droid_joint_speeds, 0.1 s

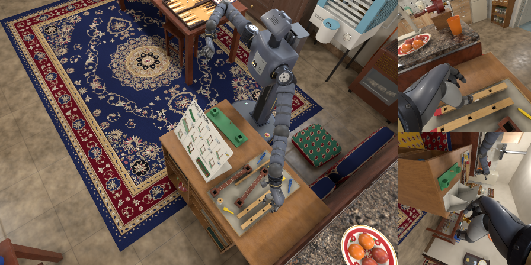R joints 106 88 -94 136 113 -37 -83, 437 -200 259, 79 21 -57, -26 97 0, 30, tips 15 16 124, 15 78 125, 6 43 74, -10 40 66, -21 39 60. L joints 52 52 12 46 -2 -75 64, 511 818 144, 36 8 -93, 20 -98 0, 22, tips 15 -21 125, 15 -72 126, 6 -43 74, -10 -40 66, -22 -39 59. Torso joints 605. Base. Camera 1030 949 1499, -23 -44 -87, -91 41 4

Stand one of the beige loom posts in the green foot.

[0.00, 0.00, 0.00, 0.00, 0.00, 0.00, 0.00, 0.68, 0.000, 0.000, 0.000, 0.000, 0.000, 0.000, 0.000, 0.000, 0.000, 0.000, 0.000, 0.000, 0.000, 0.000, 0.000, -0.28, -0.11, 0.09, -0.18, -0.01, 0.37, 0.15, 0.78, 0.000, 0.000, 0.000, 0.000, 0.000, 0.000, 0.000, 0.000, 0.000, 0.000, 0.000, 0.000, 0.000, 0.000, 0.000, 0.000, 0.000, 0.000, 0.00]
